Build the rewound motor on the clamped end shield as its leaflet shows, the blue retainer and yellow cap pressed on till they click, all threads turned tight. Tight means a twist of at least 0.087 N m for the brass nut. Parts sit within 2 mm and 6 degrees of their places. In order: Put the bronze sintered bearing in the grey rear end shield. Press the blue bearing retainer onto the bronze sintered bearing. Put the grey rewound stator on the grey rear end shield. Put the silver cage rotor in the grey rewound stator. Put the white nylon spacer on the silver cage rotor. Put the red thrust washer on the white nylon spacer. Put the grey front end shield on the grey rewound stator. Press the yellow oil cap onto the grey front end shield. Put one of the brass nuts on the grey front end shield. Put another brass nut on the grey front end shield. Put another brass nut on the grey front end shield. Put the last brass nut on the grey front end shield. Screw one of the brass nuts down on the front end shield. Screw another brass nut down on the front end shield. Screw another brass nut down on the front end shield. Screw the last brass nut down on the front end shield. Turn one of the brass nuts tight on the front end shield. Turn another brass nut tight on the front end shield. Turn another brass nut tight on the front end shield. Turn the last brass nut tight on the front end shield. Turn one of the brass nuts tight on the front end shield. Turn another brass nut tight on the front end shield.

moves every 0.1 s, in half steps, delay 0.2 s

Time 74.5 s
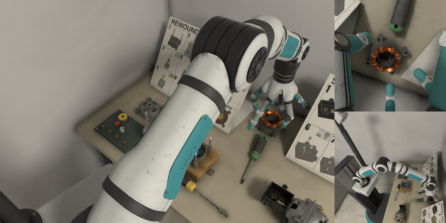C547 R579679412500600500464500593090t500444647i611464631m530541647r470542646l391465632e521569342

R508508506l496499496
R509508508r499501500
R508508506
R508506509
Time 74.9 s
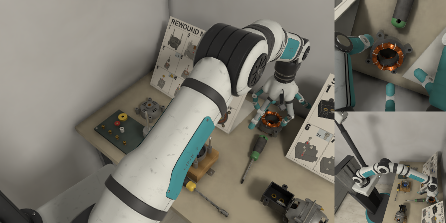C547 R581682415500600500464500593093t500445647i613464629m532544647r468544647l390464632e522573344

R506508508
hold
hold
hold
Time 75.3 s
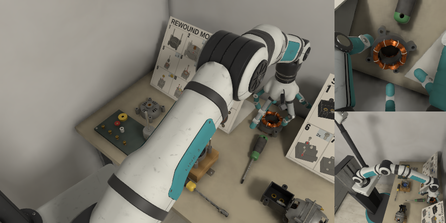C547 R582684417500600500464500593093t500445647i613464629m532544647r468544647l390464632e523577346

R500518500
R501538502
R502546499
R500542497
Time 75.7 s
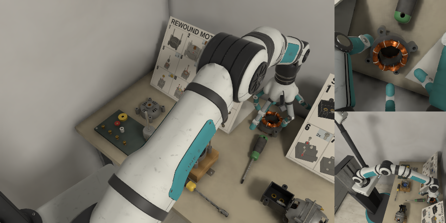C547 R582687417500600500464500593093t500445647i613464629m532544647r468544647l390464632e524578346

R500534497
R497524497
R499510498
hold
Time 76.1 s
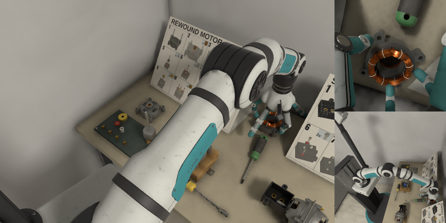C547 R583696417500600500464500593093t500445647i613464629m532544647r468544647l390464632e525584348

R500498497
Rt500502500m499498500r501499500l498499498
Rt500505500m497496500r503496500
Rt500505500
Rt500505500m497496500r503496500
Rt500506500m497496500r503496500l498499498
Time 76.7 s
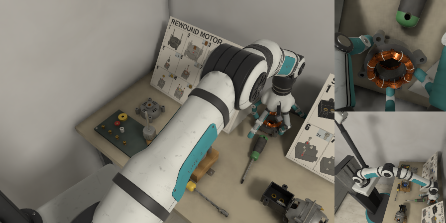C547 R583697417500600500464500593090t500447647i613464629m531542647r469543647l390464632e525585348

Rt500501500m497495500r503496500
Rt500506499m497496499r503496499
Rt500517495i495501504m491488496r508489497l501500501
Rt500527491i494502505m486481493r513482494l504502504
Rt500529489i494502505m485479491r515479492l507503506
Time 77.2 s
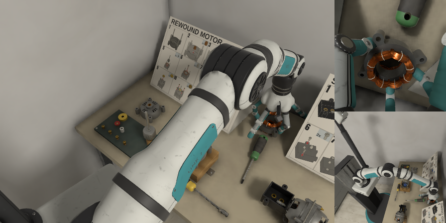C547 R583697417500600500464500593081t500451647i613464629m528539647r471539647l388464630e525585348

Ri494502505m485479492l508503506
Ri494502505l507502505
Ri494502504l506502504
Ri494502504l507502504
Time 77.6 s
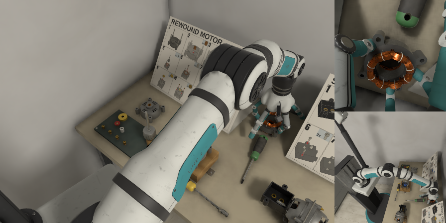C547 R583697417500600500464500593079t500453646i605466636m528538647r472539646l397467637e525585348

Ri493502504l507502504
R500492497i493502504l507502504
R500470497i493502504l507502504
R500444497i494502503
